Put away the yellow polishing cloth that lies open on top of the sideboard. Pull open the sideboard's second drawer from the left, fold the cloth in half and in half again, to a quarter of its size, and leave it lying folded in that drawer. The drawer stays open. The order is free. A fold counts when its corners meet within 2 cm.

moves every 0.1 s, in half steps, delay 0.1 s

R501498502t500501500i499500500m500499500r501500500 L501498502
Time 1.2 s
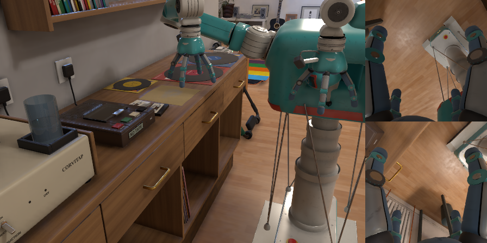C525 R501573493500600500592500460126t500427623i572500623m500572623r428500623e489532563 L583573441500600500409500541126t500573623i573500623m500427623r427500623e653532425

R502504495500504504500t500509500i491500500m500491500r509500500
R503514486500508511500t500512500i488500500m500488500r512500500
R506526474501514517500t500511500i489500500m500489500r511500500
R509538464501520523500t500508499i490500499m500490499r510500499
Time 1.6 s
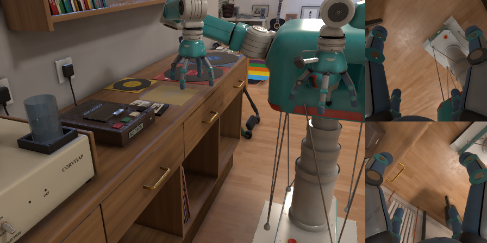C525 R502575491495600500590505456113t500437624i563500624m500563624r437500624e489532561 L583573441500600500409500541126t500573623i573500623m500427623r427500623e653532425

R510546457501522528500t500506500i490500500m500490500r510500500
R508548453500524530500t500505500i489500500m500489500r511500500
R508548453500524530500t500506500i488500500m500488500r512500500
R511548454500524530500t500507500i489500500m500489500r511500500
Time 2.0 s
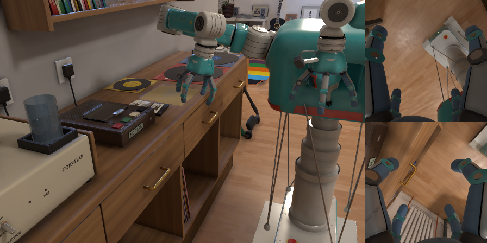C525 R503585482475597504578523442094t500445623i551500623m500551623r449500623e486535548 L583573441500600500409500541126t500573623i573500623m500427623r427500623e653532425

R509548455500526530500t500508500i489500500m500489500r511500500
R509548455500526530500t500508500i488500500m500488500r512500500e511520408
R509548455500524530500t500508500i488500500m500488500r512500500e520508409
R509546455500524530500t500508500i488500500m500488500r512500500e528504408
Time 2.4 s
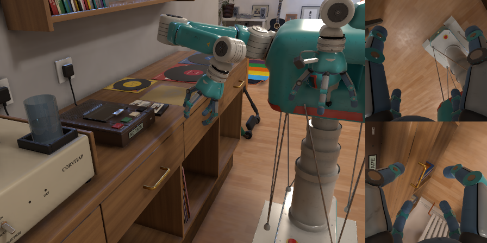C525 R505597472455589510560539430072t500454623i539500624m500539624r461500624e487540528 L583573441500600500409500541126t500573623i573500623m500427623r427500623e653532425

R504544459499524529500t500511500i494500500m500494500r506500500e536500411
R502542464499524529500t500512500i494500500m500494500r506500500e539498418
R498540468500524530500t500512500e546496420
R496538471500524530500t500503499i491500498m500491498r509500498e552496422
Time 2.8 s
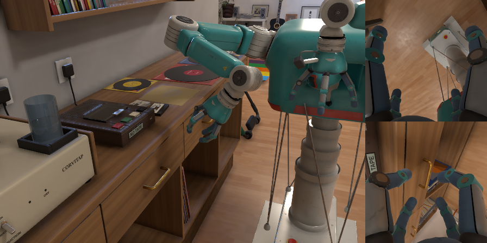C525 R505606463439577520536549421050t500466623i530500624m500530624r470500624e495541509 L583573441500600500409500541126t500573623i573500623m500427623r427500623e653532425

R494536474501522528500t500510496i482500493m500482493r518500493e551500431
R490538476501516523500t500502500i501500500m500501500r499500500e545512442
R481546475501510519500i505500501m500505501r495500501e536526452
R474552474504504514500
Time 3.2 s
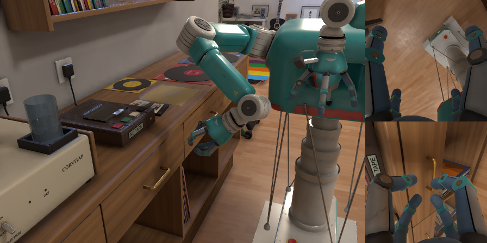C525 R503615458429564530514555418033t500474622i520500621m500520621r480500621e506541494 L583573441500600500409500541126t500573623i573500623m500427623r427500623e653531425

R467556477505500513500
R460556482505500513500
R456554488505500513500
R453552492505500513500
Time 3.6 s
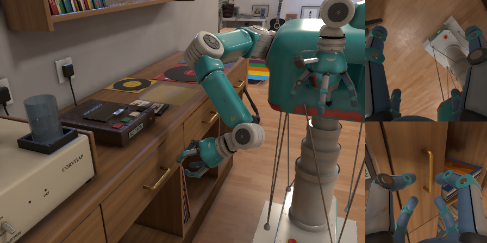C525 R495627453423555534507559420042t500472623i527500623m500527623r473500623e511551487 L583573441500600500409500541126t500573623i573500623m500427623r427500623e653532425

R456544495505498511500
R464532498504498509500
R478520500
R492506501499500503500
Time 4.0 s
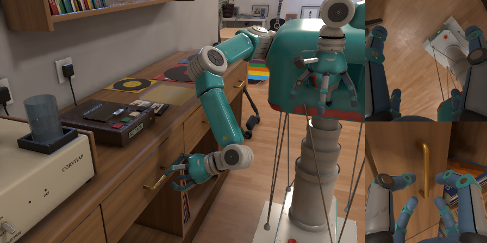C525 R486636452419547535503563422042t500472623i527500623m500527623r473500623e514561485 L583573441500600500409500541126t500573623i573500623m500427623r427500623e653532425

R499498503
hold
hold
hold
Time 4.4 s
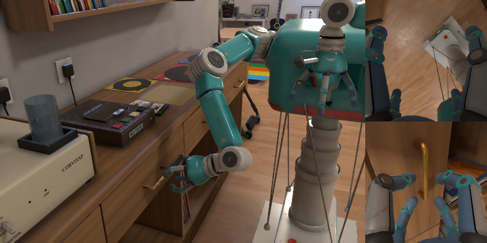C525 R485637452419547535502562422042t500472623i527500623m500527623r473500623e514563485 L583573441500600500409500541126t500573623i573500623m500427623r427500623e653532425

hold
R503494501
hold
hold
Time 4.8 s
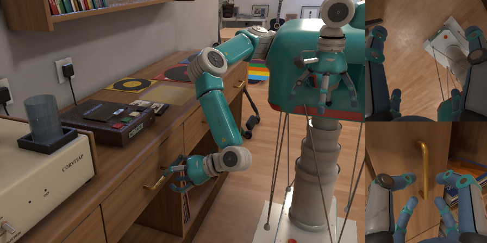C525 R485637452419547535503562422042t500472623i527500623m500527623r473500623e514562485 L583573441500600500409500541126t500573623i573500623m500427623r427500623e653532425

hold
R490502507t500504500i497500501m500497501r503500501
R479508511t500506498i492500498m500492498r508500498
R473512514t500503500i498500500m500498500r502500500
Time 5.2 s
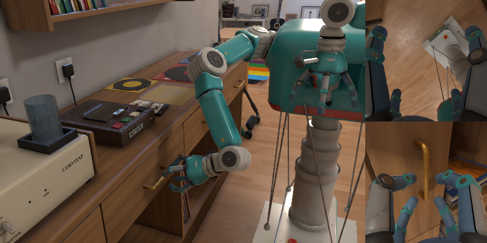C525 R484637452419547535502562422040t500474623i526500623m500526623r474500623e513562485 L583573441500600500409500541126t500573623i573500623m500427623r427500623e653532425

R475512513t500506498i491500497m500491497r509500497
R477510512t500512495i484500493m500483493r516500493
R477510512t500502500i497500500m500497500r503500500e495504504
R478508509t500496502i506500503m500506503r494500503
